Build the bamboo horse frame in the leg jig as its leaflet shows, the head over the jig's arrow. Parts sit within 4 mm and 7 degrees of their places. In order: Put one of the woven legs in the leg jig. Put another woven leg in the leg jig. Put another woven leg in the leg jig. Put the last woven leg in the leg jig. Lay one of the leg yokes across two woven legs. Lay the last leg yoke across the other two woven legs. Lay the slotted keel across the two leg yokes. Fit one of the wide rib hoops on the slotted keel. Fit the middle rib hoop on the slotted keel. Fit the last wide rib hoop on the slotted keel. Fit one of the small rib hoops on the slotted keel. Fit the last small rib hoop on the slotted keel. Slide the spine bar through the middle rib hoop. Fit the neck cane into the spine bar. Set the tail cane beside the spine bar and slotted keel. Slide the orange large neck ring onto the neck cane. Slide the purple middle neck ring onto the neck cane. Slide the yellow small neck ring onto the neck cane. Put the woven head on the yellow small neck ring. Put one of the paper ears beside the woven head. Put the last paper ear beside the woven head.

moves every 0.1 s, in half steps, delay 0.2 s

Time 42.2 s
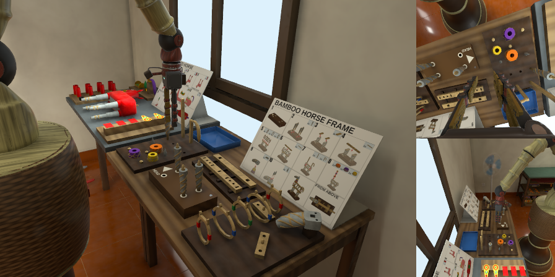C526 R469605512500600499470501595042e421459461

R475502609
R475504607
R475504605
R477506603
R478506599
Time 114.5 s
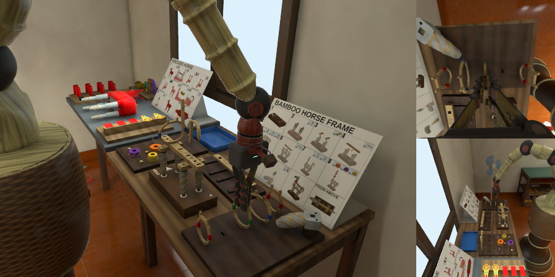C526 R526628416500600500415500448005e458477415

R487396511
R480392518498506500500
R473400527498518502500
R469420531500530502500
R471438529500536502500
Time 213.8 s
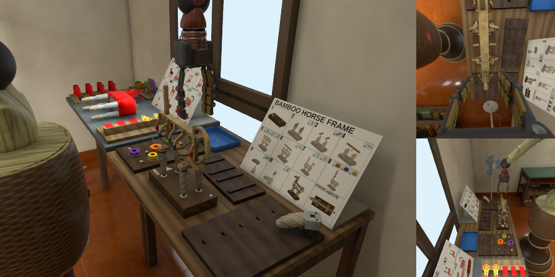C526 R492569446503600496584499555066e407440423

R463422572500494502500
R455450589500490502500
R450474600500488502500
R446496602500486504500
R446510602502486504500
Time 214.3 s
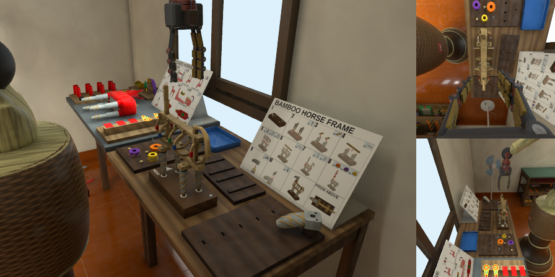C526 R483552464504600496580499560066e397436424

R446518602502484502500
R446520602502484502500
R446520600502484502500
R446522600504484504500
R448526600504484504500
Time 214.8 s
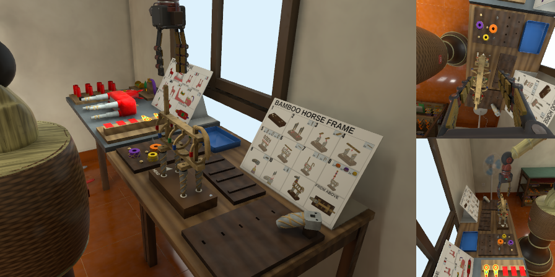C526 R470556491503600496571501570066e398438433

R450532598504486502500
R453548591502486502500
R456566581502484502500
R463582570504484502500
R468594556504484502500
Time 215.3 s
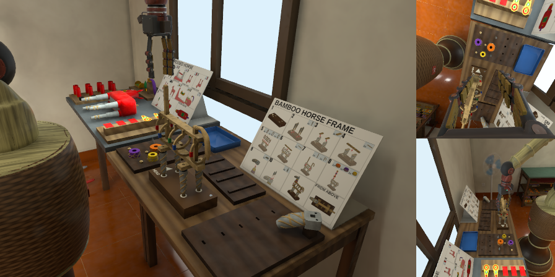C526 R458566515502600497561501579066e402443446

R475602545504486502500
R480606536504486502500
R483612528504486502500
R486614522502486502500
R487616513502488500500
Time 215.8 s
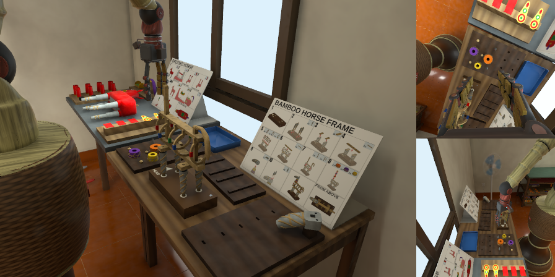C526 R452592527501600499551501586066e408453462

R491614511502492500500
R493614507504496500500
R494614505
R496604500
R496588498
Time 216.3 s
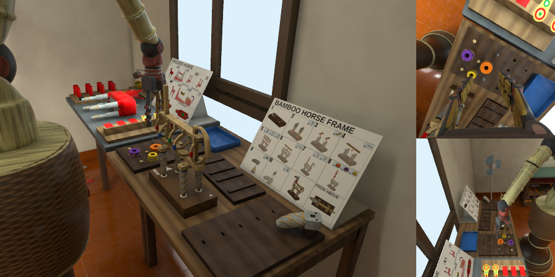C526 R451621531500600499545501589066e416469476

R498566498
R498544496
R500524496
hold
hold
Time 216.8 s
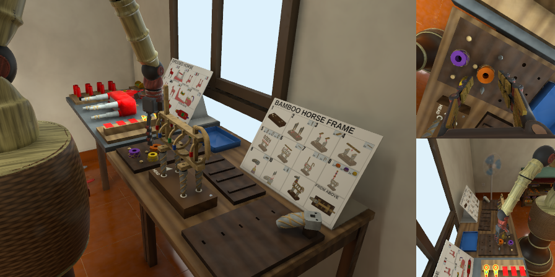C526 R450637531500600500545500589066e419479482

hold
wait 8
R498510498
R498526498
R496532498
R498522498
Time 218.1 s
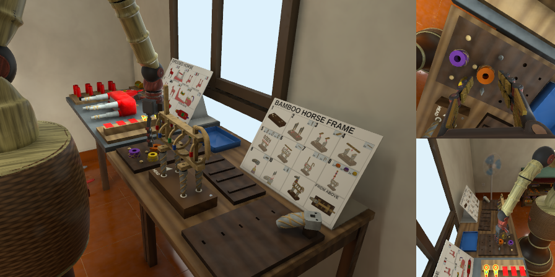C526 R450638531500600500546500589066e420481484

R498508498
hold
hold
R500496498
hold
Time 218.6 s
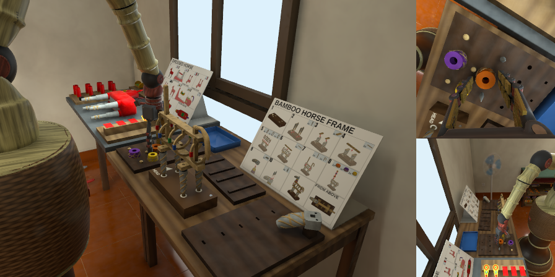C526 R450643531500600500546500589066e421484485

R500498498500500500483
hold
hold
hold
hold
R500496498
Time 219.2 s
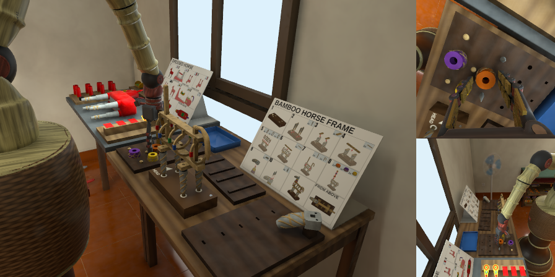C526 R450643531500600500545500589065e421484485

hold
hold
hold
hold
R500488498
R500474498
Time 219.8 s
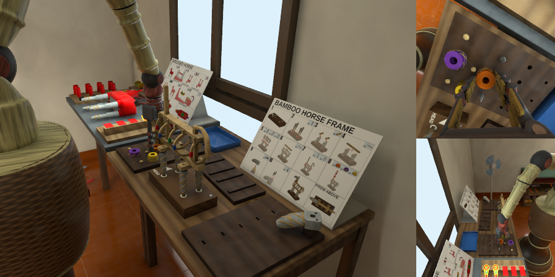C526 R450643531500600500545500589050e421484485

R500450498
R500424496
R500400496
R501386494
R503382492
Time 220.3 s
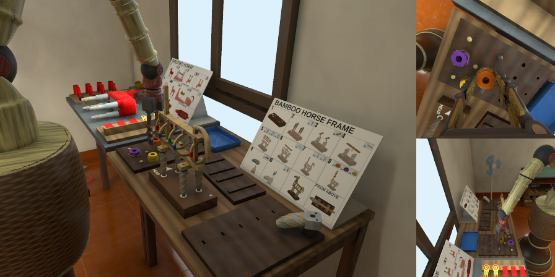C526 R450630531500600500545499589050e417474479

R505380489
R505380487
R506380481498504500500
R508380477498510500500
R511382471498518502500
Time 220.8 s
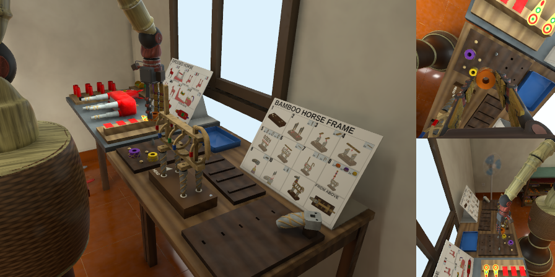C526 R451600528501600501546499589050e410457465

R515384466498522502500
R518388458498524500500
R519394448498524500500
R524398439498524500500
R529410427498524500500
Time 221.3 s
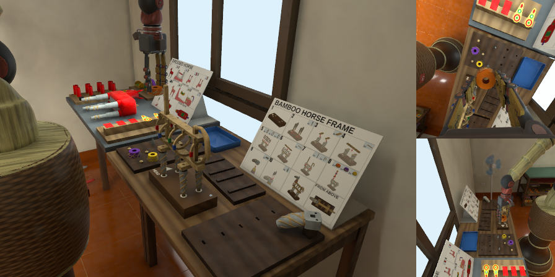C526 R455573519501600501561499579050e402444449

R535424414500524500500
R540440403498524500500
R542450397498524500500
R543462395498524500500
R543472393498522500500
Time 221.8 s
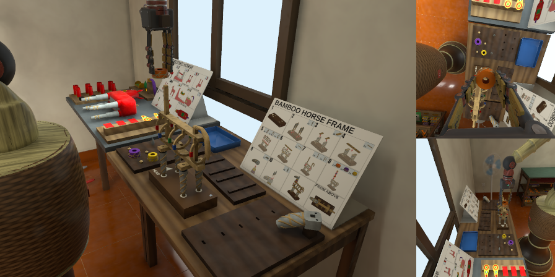C526 R463555498501600501576499565050e396438433

R540486401498518500500
R532502418
R522516441498504498500
R513522467
R505518485
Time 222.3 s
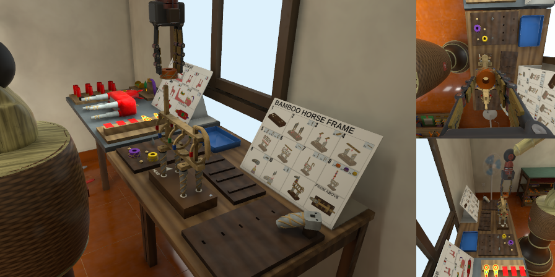C526 R472553477500600501583499555050e394436425

R500508496498500500500
hold
hold
hold
hold
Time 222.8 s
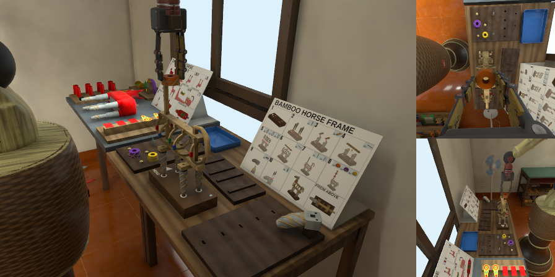C526 R473556475500600500584500555050e395437426

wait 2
R493498507
R486500518
R481500526500502502500
R479502526
R482508522
R486516516
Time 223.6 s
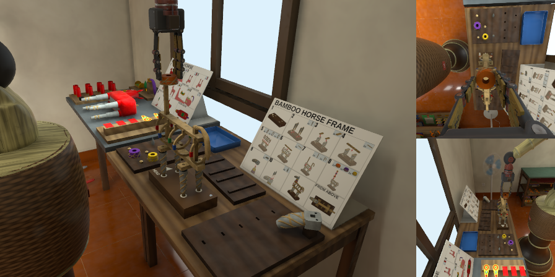C526 R470557480500600500584500554050e395437427

R493526507502500502500
R498540500
R500564496
R500582496
R500584496
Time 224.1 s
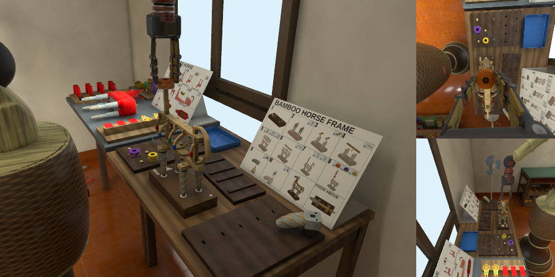C526 R468564483499600500584501554050e399439431

R500572496
R499550494
R497530494
R498512496
hold
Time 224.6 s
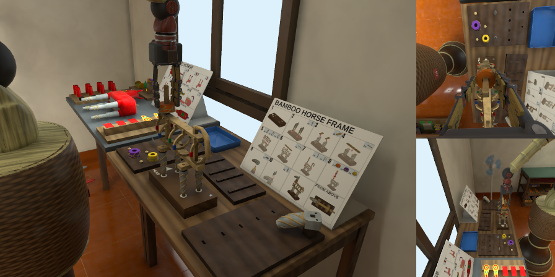C526 R468582483498600500584501554050e406443436

R500498498
hold
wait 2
R500496496500500500510
hold
hold
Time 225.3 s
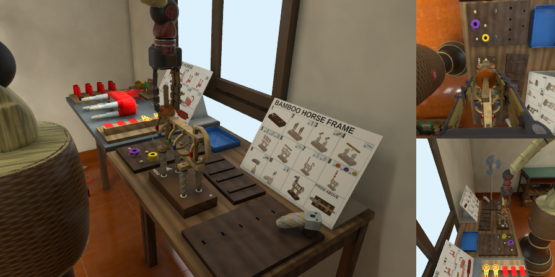C526 R468583483499600500584501554050e407444436

hold
hold
hold
R498494498
R498476498
R500452498
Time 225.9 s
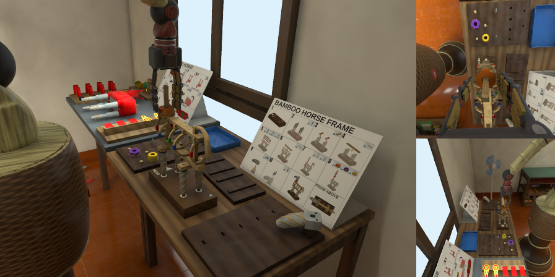C526 R468583483499600500584501554060e406444436

R500424496
R500410496
R500412498
R498432500
R491468509
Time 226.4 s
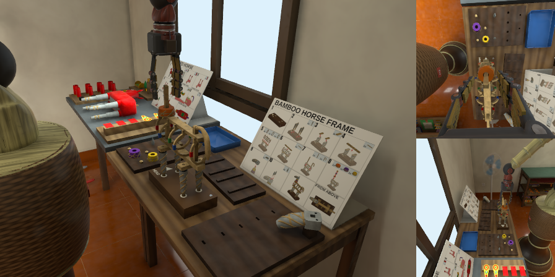C526 R468568483499600501584500554060e398439430

R480504518500498500500
R463542532500490500500
R450564543500482500500
R445578550500474500500
R445582550500468500500
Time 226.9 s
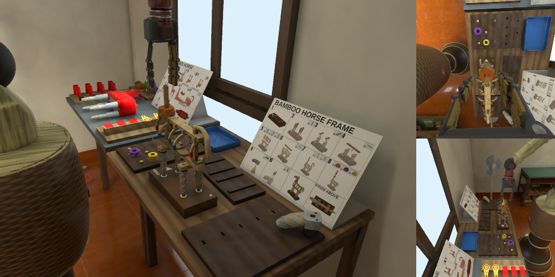C526 R463568488499600500582501558060e398439433

R445584548502464500500
R445584548502464500500
R445586548504466500500
R447586550504466500500
R448588546502466500500
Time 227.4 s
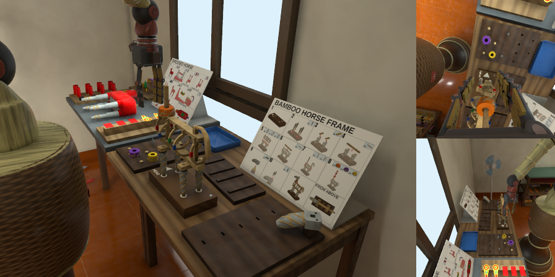C526 R449589501500600498562501578060e403446447

R450590545502464500500
R452592543502464502500
R454592541504466502500
R460594536504470500500
R463594530504474500500
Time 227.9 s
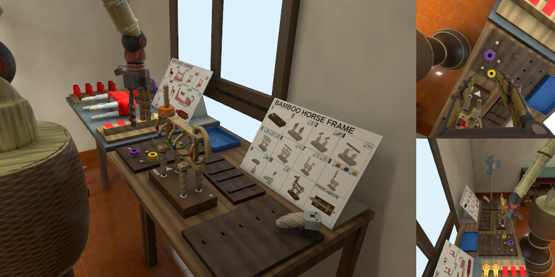C526 R437612513500600498536502593060e406459465

R472584523502482500500
R481568514
R491548507
R496530500504500500500
R500512496
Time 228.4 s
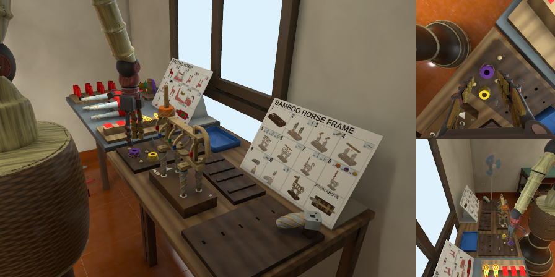C526 R430634521500600499521501598060e408472478

hold
R500498498
hold
hold
hold
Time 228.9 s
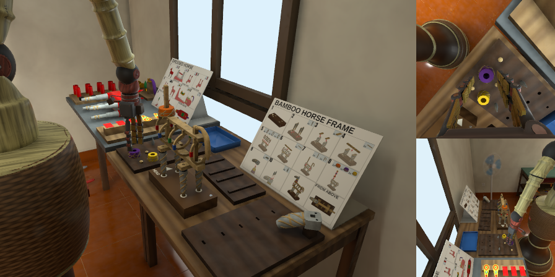C526 R430637520500600500521500598060e409474479

R500496498
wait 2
R498512500
R496526502
R496530500
R500520500
R500510496
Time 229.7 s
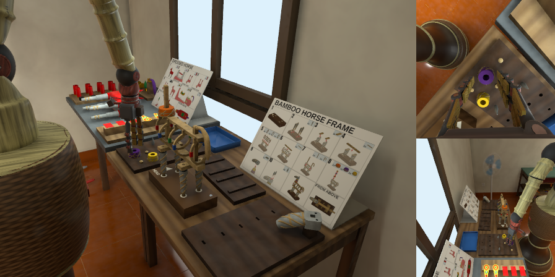C526 R430641521500600500521500598060e410477482

hold
hold
R500496498500500500481
hold
hold
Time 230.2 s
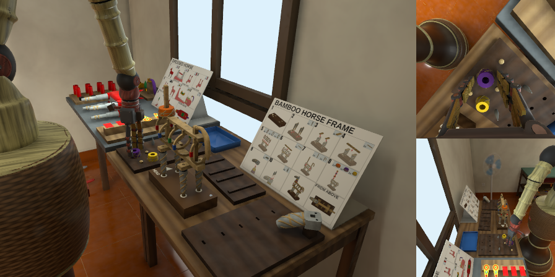C526 R430643521500600500521500598060e410478482

hold
hold
hold
hold
hold
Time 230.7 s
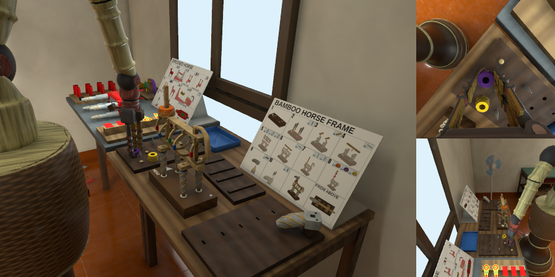C526 R430643521500600500521500598044e410478483

R500494498
R500482498
R500466498
R500438496
R499414494
R504392496
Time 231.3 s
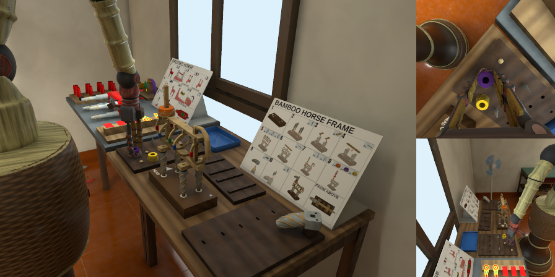C526 R430639521500600500521500598043e409474479

R507386491
R513382487
R514382482498506500500
R518384480498516500500
R522386476498524500500
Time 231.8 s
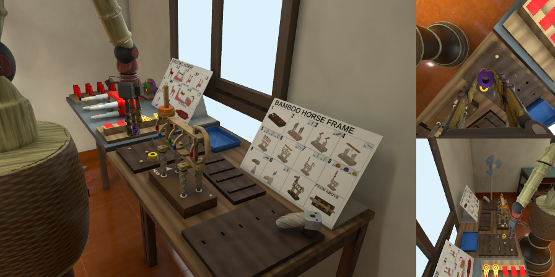C526 R431612519501600501521499598043e402456463

R529388469498530502500
R534390462498532502500
R540394458498534500500
R545400451498534500500
R551406446498534500500
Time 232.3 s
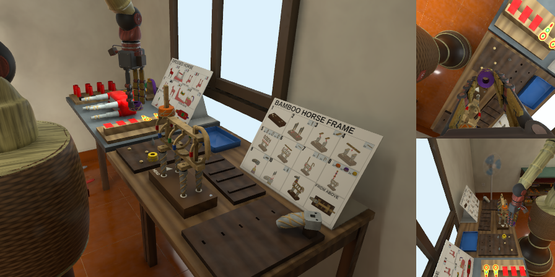C526 R438585512500600501543499590043e396443445

R556412440498534500500
R560418435498534498500
R563424431498534498500
R567432429498534500500
R571436428498534500500
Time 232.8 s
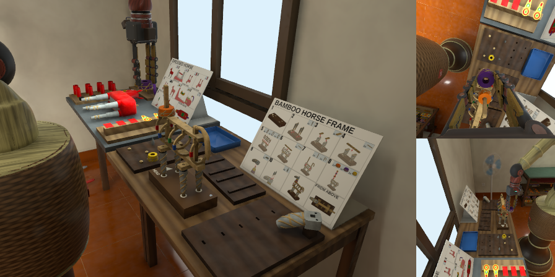C526 R452563498500600501567499574043e392437431

R571448426498528500500
R567462429498522498500
R554492440498514498500
R540514456
R522528476
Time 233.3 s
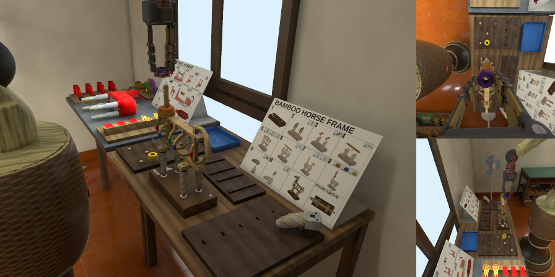C526 R468551481500600501583500556043e392436425

R509524489
R499514494
hold
hold
hold
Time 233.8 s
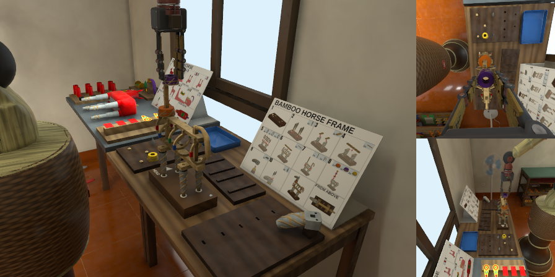C526 R472556476500600500584500555043e395437426

hold
hold
hold
hold
hold
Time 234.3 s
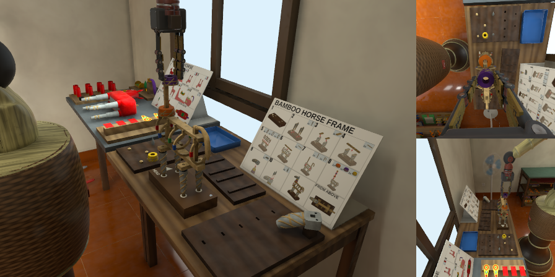C526 R472556476500600500584500555043e395437426

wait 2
R493498507
R486500516
R482500522500500502500
R482502522
R486508518
R489518511500500502500
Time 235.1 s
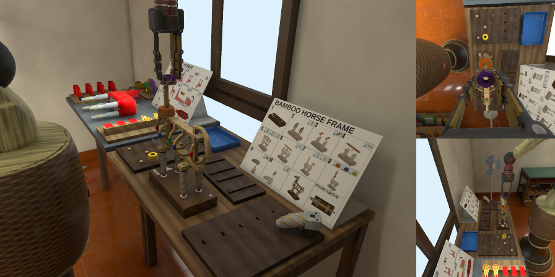C526 R470557480500600500584500555043e395437428

R494524503
R500530498
R500542496
R498556496
R498560496
